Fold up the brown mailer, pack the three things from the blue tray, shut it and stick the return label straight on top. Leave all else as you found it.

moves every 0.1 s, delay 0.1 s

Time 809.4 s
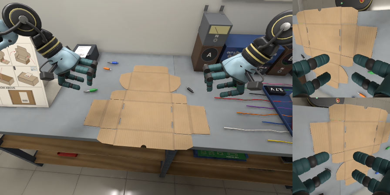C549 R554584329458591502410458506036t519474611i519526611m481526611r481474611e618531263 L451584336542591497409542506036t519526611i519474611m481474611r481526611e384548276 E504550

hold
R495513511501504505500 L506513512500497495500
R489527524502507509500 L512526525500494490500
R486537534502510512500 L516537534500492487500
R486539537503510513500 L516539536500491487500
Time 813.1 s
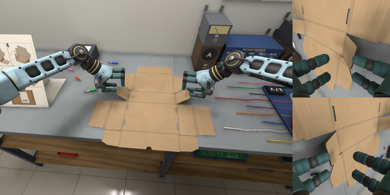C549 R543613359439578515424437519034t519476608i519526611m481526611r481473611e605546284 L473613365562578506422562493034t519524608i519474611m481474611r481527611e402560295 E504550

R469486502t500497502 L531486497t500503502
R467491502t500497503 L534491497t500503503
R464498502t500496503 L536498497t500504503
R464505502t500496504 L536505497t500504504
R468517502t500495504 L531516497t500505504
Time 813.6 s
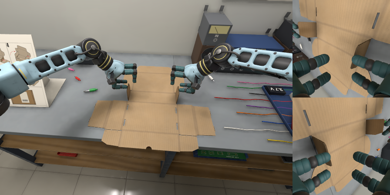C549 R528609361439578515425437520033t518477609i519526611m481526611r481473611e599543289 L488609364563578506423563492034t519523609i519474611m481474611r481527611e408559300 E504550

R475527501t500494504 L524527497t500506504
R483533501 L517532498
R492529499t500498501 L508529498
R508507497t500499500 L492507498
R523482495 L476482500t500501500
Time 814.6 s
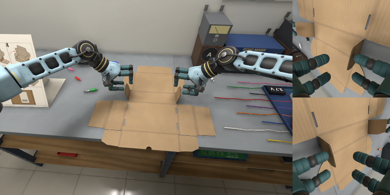C549 R536609358439577516425437519037t518473611i519526611m481526611r481473611e604543285 L480609362563577507423563492037t518527611i519474611m481474611r481527611e402559296 E504550

R501499500
hold
L500499497t500501501i500499501m500499501r500501501
R500495485500496499500 L501496486500503504500t500512511i500486514m500486514r500514514
R499490466501491499500 L502491470500508510500t500515519i500485519m500485519r500514519
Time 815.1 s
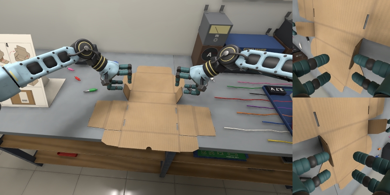C549 R536609357439578515425437519036t518474611i519526611m481526611r481473611e605543284 L480609361562578506422562493042t519529614i519471613m481471613r481529614e402558295 E504550

R498488451502485497500 L508489458500512516500t500512517i500488517
R496490446505480494500 L514490454500512520500i500494509m500493509r500507509
R492496449509475488500 L522495459500510523500t500503503i500496504m500496504r500505504
R487502454513471482500 L528502466500506526500t500503501i500497502r500503502e534476521
R483508458516468478500 L532511474501504527500
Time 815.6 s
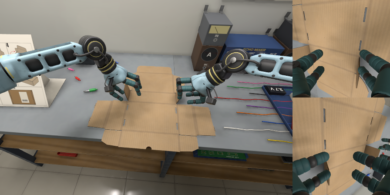C549 R534606336447584506416448487036t518474611i519526611m481526611r481473611e610537277 L486606344536593498407536506070t519543631i519457630m481457630r481544631e406550298 E504550

R481511460519467475500 L534520481502502527500m500499501
R480513461521466474500e477475512 L530530487502501524500
R479514461522465473500e472476515 L525538492502500520500
R479514461522465473500 L516533495502500514500
R478514461522466473500 L508520497
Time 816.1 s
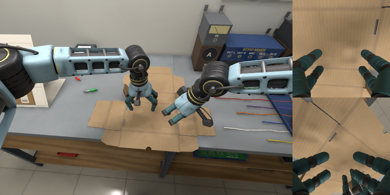C549 R525612318479596516426495433036t518474611i519526611m481526611r481473611e600526281 L498620338502600499400502508072t519544631i519456631m481456631r481544631e429548307 E504550

R478514461522466474500 L502511498
R478515460522466474500 L499510499
R479515460522466474500 L499513499
R480516460522466474500 L499515500
R485524471517473480500 L500513499
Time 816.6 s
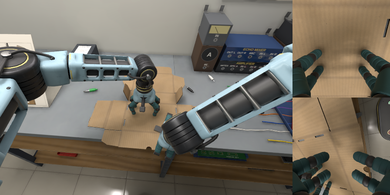C549 R517619302502589545477544413036t518474611i519526611m481526611r481473611e569518291 L499625339500600500400500508072t519544631i519456631m481456631r481544631e431550308 E504550

R491536487510484489500e442523514
R498536500
R501522503 Lt500500501
Li500499501
hold
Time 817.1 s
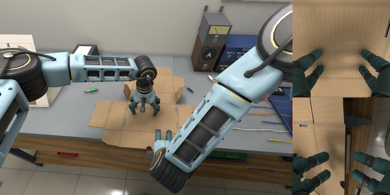C549 R515631300504585553494553416036t518474611i519526611m481526611r481473611e554525296 L499625339500600501400500508072t519545631i519457631m481456631r481544631e432551309 E504550

R500500501 Lr500500501
Lt500499501
R501500509
R502501521 Li500498501
R502496523
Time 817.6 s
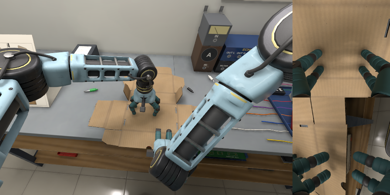C549 R515631303504585553494553416036t518474611i519526611m481526611r481473611e556525296 L499625340500600500400500508072t519544631i519457631m481456631r481544631e432551309 E504550

R501488515
R501479507e510481491
R501474507e512477488
R501472512
R501473517 Li500497501
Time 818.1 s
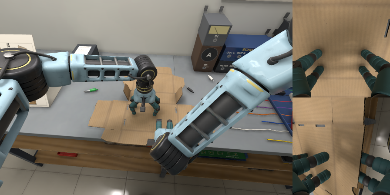C549 R516623308504585553494553416038t518474611i519528612m481528612r481473611e561518293 L499625340500600500400500508072t519544631i519457631m481456631r481544631e432551309 E504550

R502475521 Lt500499500
R504479525i500498498m500498498 Lm500499500
R507484528499500500500
R509490530498500500500e516494494
R512497531497500500500i500498498m500498498
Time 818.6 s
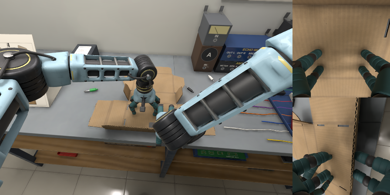C549 R517615317504585552494553415037t518474611i519527611m481527611r481473611e568514290 L499625340500600500400500508072t519544631i519456631m481456631r481544631e432551309 E504550

R513504531496500500500i500498498m500498498
R513510528496500500500e521517507
R512513524496500500500e522525510
R509513518e520524509
R506510512e513520507 Lm500501500
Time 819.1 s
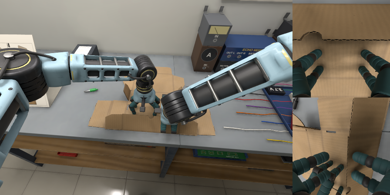C549 R522618329504588547494547412035t518474611i519525609m481525609r481473611e577520292 L499625340500600500400500508072t519544631i519456631m481456631r481544631e432551309 E504550

R503502500i500501501m500501501
R504493487502500500500
R506489474503500500500i500502502m500502502
R507490463503500500500i500502502m500502502 Li500497501
R508489459499503503500m500502502e513489488
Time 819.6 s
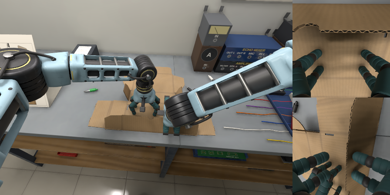C549 R524615322504587549494549413036t518474611i519526610m481526610r481473611e581519290 L499625340500600500400500508072t519544631i519456631m481456631r481544631e432551309 E504550

R509485459492508508500e524489482
R510482463484515514500 Li500496500
R509482469477521520500 Lt500499501
R507484474471526526500
R505486478468529529500m500499500
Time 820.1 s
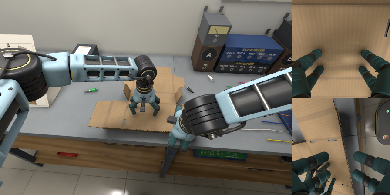C549 R528608306491596527464522410037t518474611i519527611m481527611r481473611e599519280 L499625340500600500400500508072t519544631i519456631m481456631r481544631e432551309 E504550

R505488481467531530500 Lm500499500
R506491483468534530500 Lr500500499
R509495486471537527500m500500499
R512500489473541524500e538544457
R514506492475542520500e530546457
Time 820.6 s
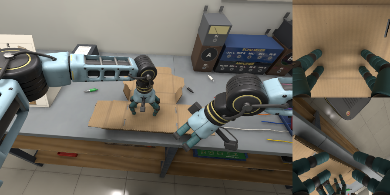C549 R530604298455589498426461445037t518474611i519527611m481526611r481473611e620536263 L499625339500600500400500508072t519544631i519456631m481456631r481544631e432551309 E504550

R514511494477543517500e525544455 Lr500500501
R513519496481538513500e516535461 Lt500498500i500495501
R511529498484530510500e511527472
R508529515490520506500
R505521539495510503500 L499511499500500500500m500499501
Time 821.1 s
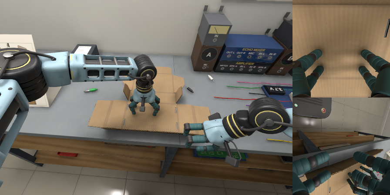C549 R536613298438578504422438503037t518474611i519527611m481526610r481473611e627551249 L499625340500600500400500508072t519544631i519456631m481456631r481544631e431551309 E504550

R499510549
R492503544
R485501532
R480500523 Lm500501500
R478500527 Li500495500
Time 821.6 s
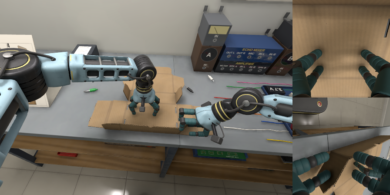C549 R532616314437578504422437506037t518474611i519527611m481526610r481473611e621549265 L499625340500600500400500508072t519544631i519456631m481455631r481544631e431551309 E504550

R478500537
R478500533
R477500517r500501499 Li500494500
R477500499 Lm500501500
R479500489
